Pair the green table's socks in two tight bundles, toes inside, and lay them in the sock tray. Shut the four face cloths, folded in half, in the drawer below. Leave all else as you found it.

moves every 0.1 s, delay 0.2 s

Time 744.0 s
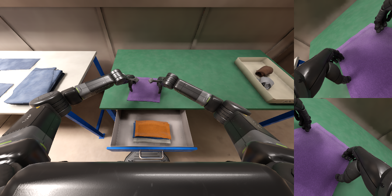C555 R523644373490599503500497600064t515508624i521586625m504586625r487587621l472588609e590596295 L474644378510600501479503402064t515493625i521414625m504414626r487413622l472411609e406585300 E500554

Lt500493500m500503500
R500499499 Lt500502500i500498500m500499500r500496500l501498500
hold
R500500499 L500500499
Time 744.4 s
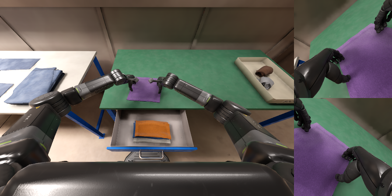C555 R523644373490599504500496600064t515508624i521586625m504586625r487587621l472588609e590596295 L474644378510599501479503402056t515488625i521417625m504416626r487419622l472417609e406585300 E500554

R500501499 L500501499
R500502499 L500502499t500502499l500499500
R500503499 L501503499
R500503499 Ll500499500
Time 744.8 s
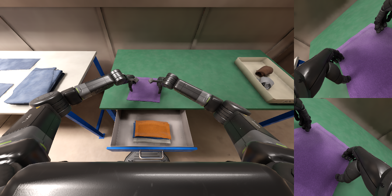C555 R523644373490599504500496600064t515508624i521586625m504586625r487587621l472588609e589596295 L474644378511599501479503402063t515492625i521414625m504414626r487413622l473414609e406585300 E500554

Ll499499500
Rt500500501
R499503499 L500502499l500499500
Rm500500501
